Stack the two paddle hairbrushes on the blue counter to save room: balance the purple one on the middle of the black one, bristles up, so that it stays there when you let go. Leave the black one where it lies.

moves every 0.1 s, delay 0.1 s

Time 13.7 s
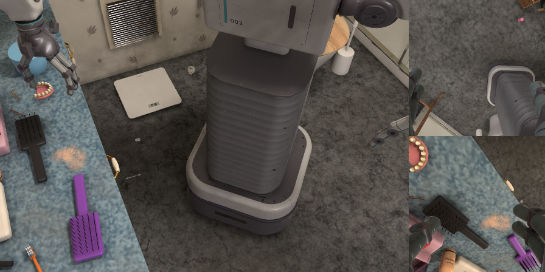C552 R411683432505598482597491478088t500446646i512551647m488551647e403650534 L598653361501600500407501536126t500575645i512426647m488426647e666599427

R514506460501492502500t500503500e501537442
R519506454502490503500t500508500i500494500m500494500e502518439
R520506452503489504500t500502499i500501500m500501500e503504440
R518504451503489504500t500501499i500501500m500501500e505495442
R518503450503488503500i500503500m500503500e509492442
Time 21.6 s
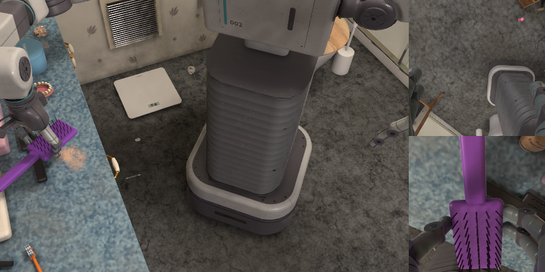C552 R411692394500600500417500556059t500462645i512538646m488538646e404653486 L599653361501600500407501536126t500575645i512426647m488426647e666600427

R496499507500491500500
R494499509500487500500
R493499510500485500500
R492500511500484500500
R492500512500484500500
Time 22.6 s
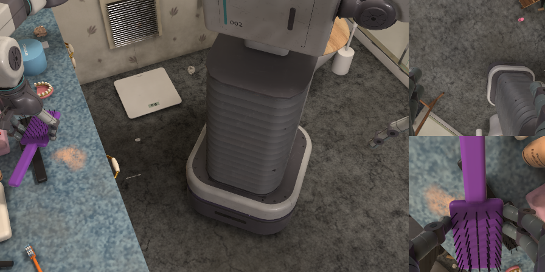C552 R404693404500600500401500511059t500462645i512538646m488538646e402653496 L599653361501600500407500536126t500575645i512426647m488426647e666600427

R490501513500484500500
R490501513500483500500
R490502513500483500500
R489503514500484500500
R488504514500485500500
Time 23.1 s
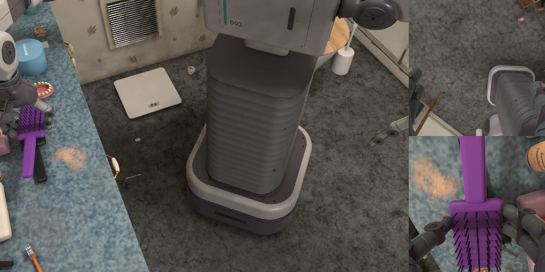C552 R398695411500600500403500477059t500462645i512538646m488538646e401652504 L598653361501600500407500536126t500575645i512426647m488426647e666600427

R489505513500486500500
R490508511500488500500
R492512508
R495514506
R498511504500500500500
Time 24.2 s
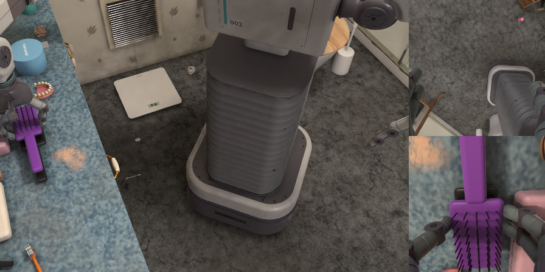C552 R392703416500600500409500459061t500461646i512539646m488539646e400653510 L598653361501600500407501536126t500575645i512426647m488426647e666600427

R501500501t500502500i500498500m500498500
Rt500499500i500501500m500501500
Rt500499500i500502500m500502500
Rt500498500i500502500m500502500
Rt500498500i500502500m500502500
R500495501t500495500i500504500m500504500
R500486501i500503500m500503500
R501474501
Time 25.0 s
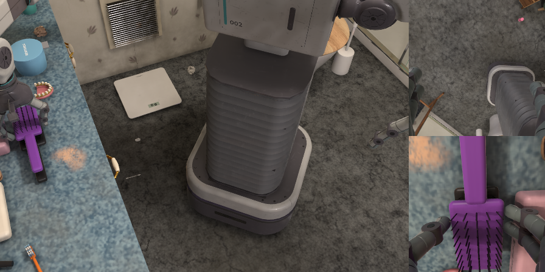C552 R392702417500600500409500459068t500457646i512542647m488542646e400653510 L598653361501600500407501536126t500575645i512426647m488426647e666600427

R502462501
R505454503
R510455507
R514459509
R515471509
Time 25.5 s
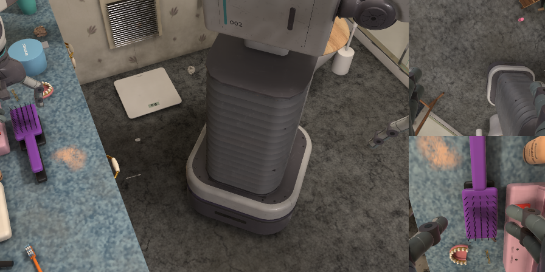C552 R394684418500600500409500459071t500455645i512543646m488543646e400649509 L598653361501600500407501536126t500575645i512426647m488426647e666600427

R512482507
R506492504
hold
hold
hold
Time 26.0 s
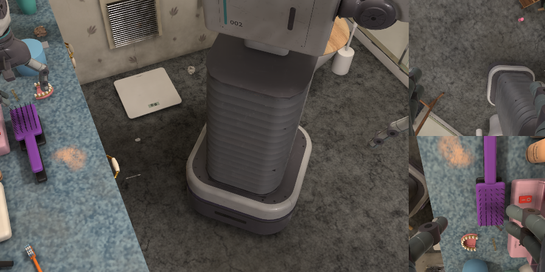C552 R399676420500600500409500459071t500455645i512543646m488543646e400648509 L598653361501600500407501536126t500575645i512426647m488426647e666600427

hold
hold
R501497501
hold
hold
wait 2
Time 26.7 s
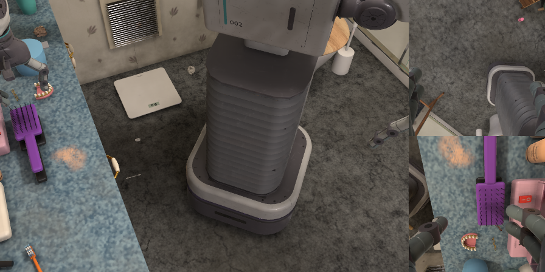C552 R399675420500600500409500459071t500455645i512543646m488543646e400648509 L598653361501600500407501536126t500575645i512426647m488426647e666600427

hold
hold
hold
hold
hold
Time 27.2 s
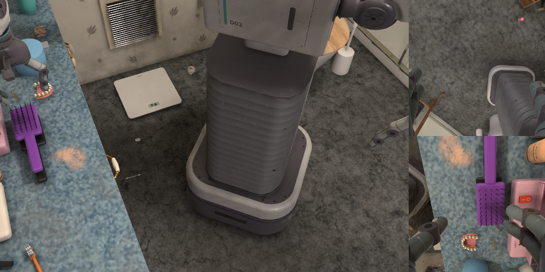C552 R399675420500600500409500459071t500455645i512543646m488543646e400648509 L598653361501600500407501536126t500575645i512426647m488426647e666600427

hold
hold
hold
hold
hold
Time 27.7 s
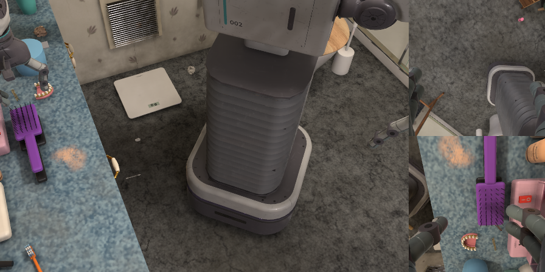C552 R399675420500600500409500459071t500455645i512543646m488543646e400648509 L598653361501600500407501536126t500575645i512426647m488426647e666600427

done
